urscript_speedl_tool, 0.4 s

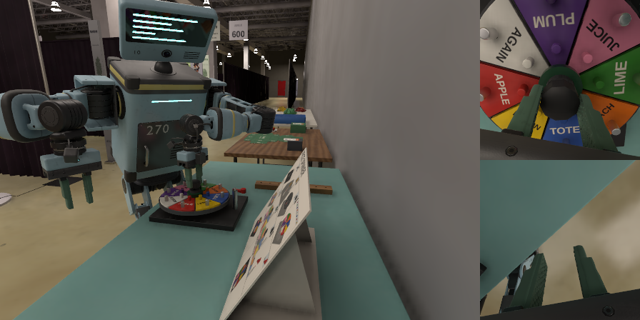R -395 265 584, 0 100 0, -68 0 -73, 32. L -165 326 874, 0 100 0, 52 0 85, 41. Base. Camera 433, 0 27 96, 100 0 0

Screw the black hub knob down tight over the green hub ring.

speedl(in_tool([0.000, 0.000, 0.000, 0.00, 0.00, 0.00]), a=5) # right
rq_move(180) # right
speedl(in_tool([0.004, -0.005, 0.009, 0.00, 0.00, 0.00]), a=5) # left
rq_move(252) # left
set_base([0.000, 0.000, 0.000])
